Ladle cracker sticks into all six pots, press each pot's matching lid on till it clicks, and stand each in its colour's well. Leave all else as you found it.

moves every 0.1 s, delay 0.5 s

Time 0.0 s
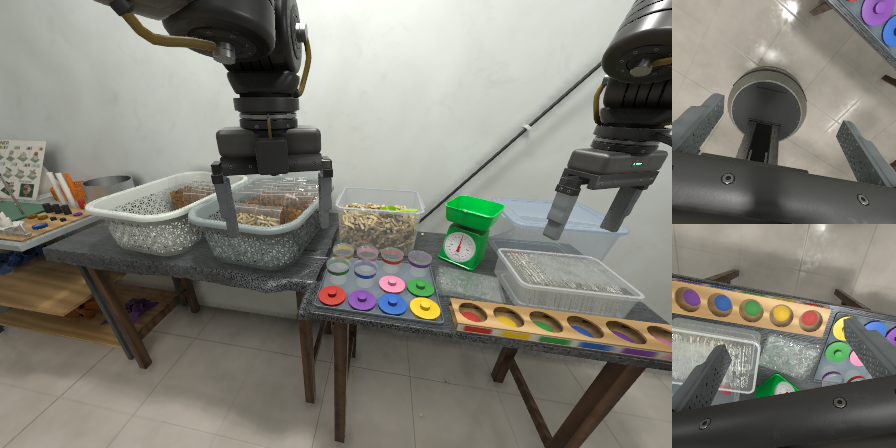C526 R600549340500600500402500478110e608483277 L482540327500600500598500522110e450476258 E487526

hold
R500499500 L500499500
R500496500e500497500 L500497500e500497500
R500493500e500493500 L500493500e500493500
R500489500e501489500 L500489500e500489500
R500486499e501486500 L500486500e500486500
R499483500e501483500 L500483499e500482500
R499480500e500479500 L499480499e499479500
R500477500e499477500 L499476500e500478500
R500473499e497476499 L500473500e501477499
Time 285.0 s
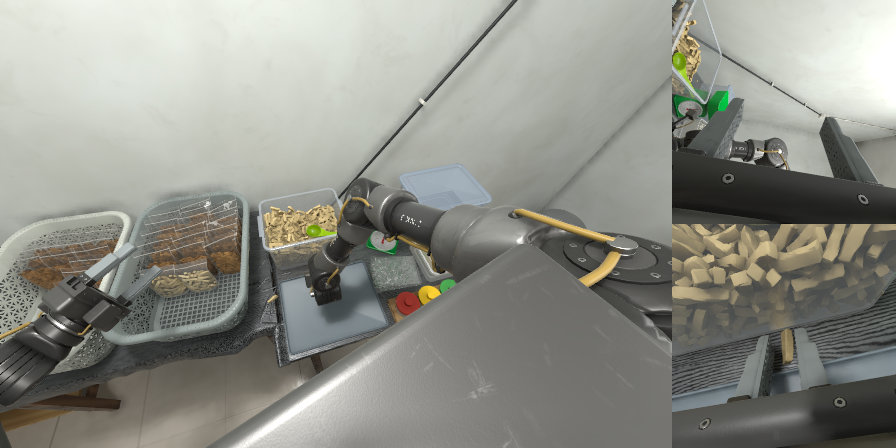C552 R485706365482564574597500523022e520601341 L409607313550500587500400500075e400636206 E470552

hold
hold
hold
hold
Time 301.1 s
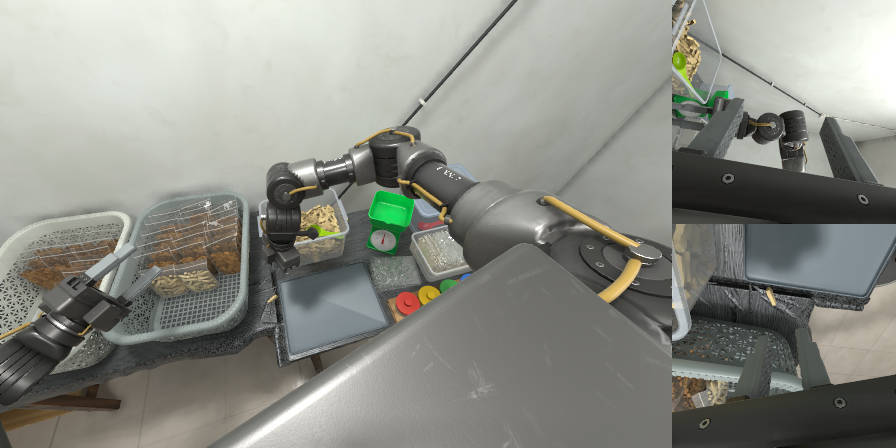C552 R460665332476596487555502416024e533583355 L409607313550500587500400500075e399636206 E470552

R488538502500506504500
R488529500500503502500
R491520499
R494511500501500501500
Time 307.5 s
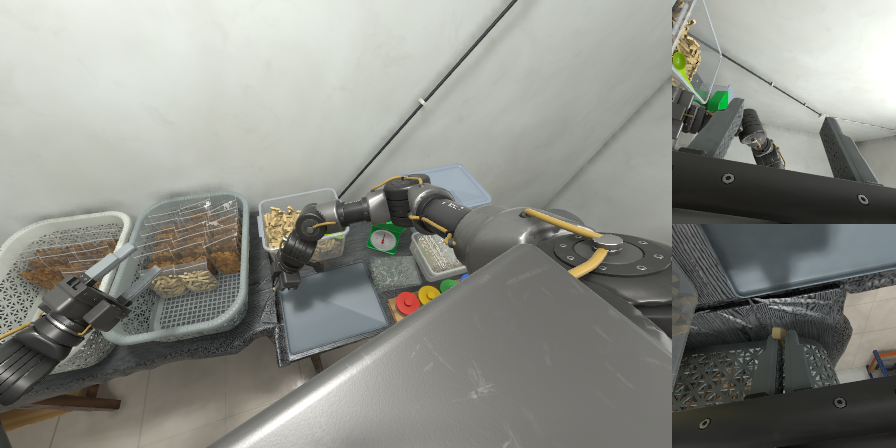C552 R456682333460591490532504405004e541598349 L409607313550500587500400500075e399636206 E470552

R502492540512468491500
R500498547514467492500
R499499550515467492500
R498499551515467492500
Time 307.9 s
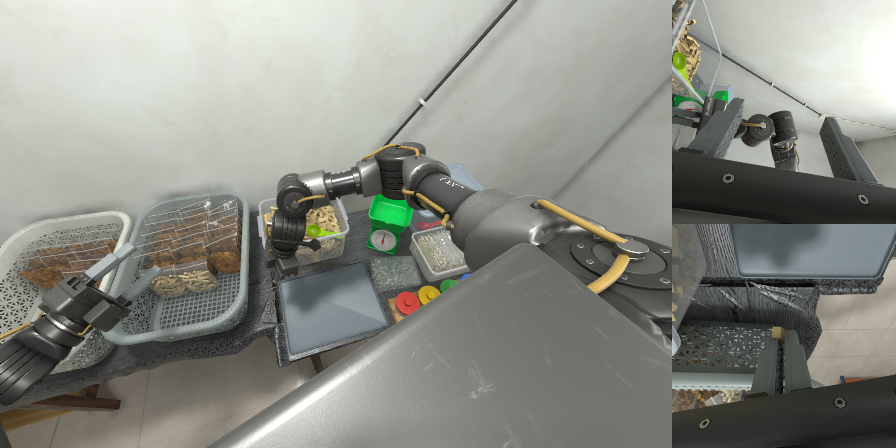C552 R459663332476596487556503417004e532581355 L409607313550500587500400500075e400636206 E470552

R499501550514469493500
R499504547513472494500
R498510541511479495500
R498517535508487497500
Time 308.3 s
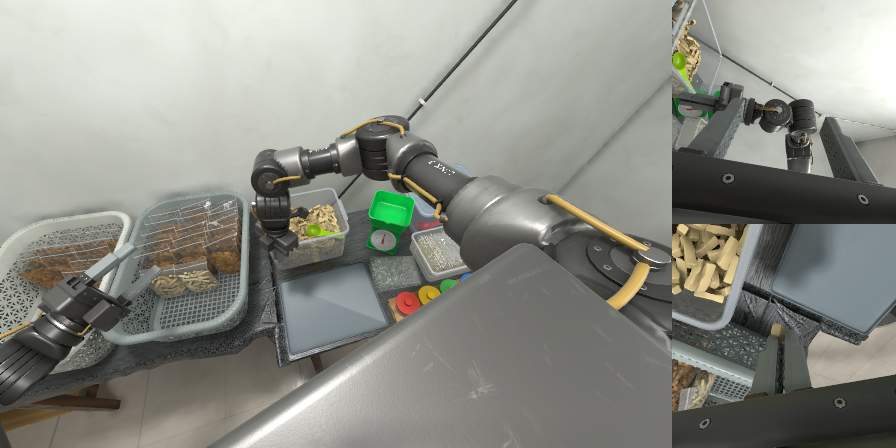C552 R459660351493600499590506456004e520571354 L409607313550500587500400500075e400636206 E470552

R498523530506494499500
R498527527505498500500
R498527524505500500500
R498526523505501501500
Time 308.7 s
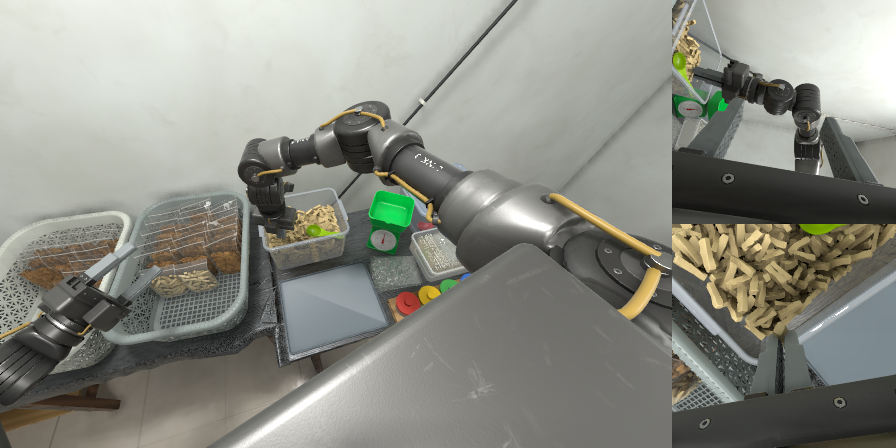C552 R459662370500599515600501495004e513567352 L409607313550500587500400500075e400636206 E470552

R499522519
R500516513502500500500
R500510507502500500500
R499504503
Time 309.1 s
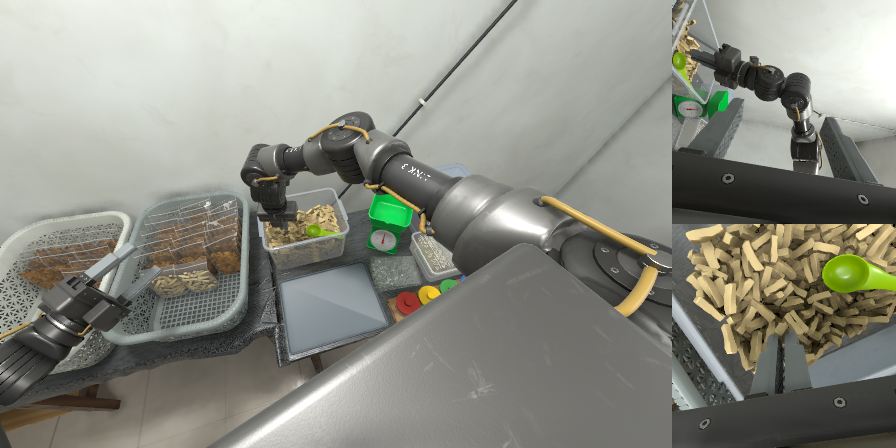C552 R458670380500598521600500500004e507574347 L409607313550500587500400500075e400636206 E470552

hold
hold
hold
hold
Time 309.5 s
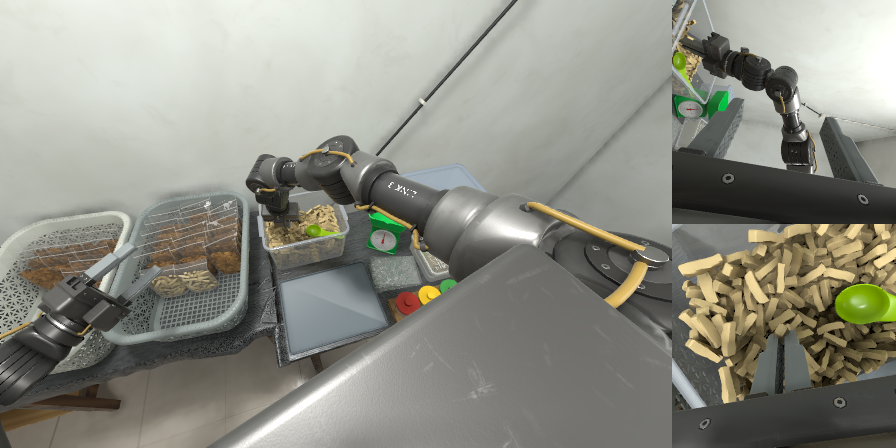C552 R458678387500597525600500500004e502580342 L409607313550500587500400500075e400636206 E470552

hold
hold
hold
hold
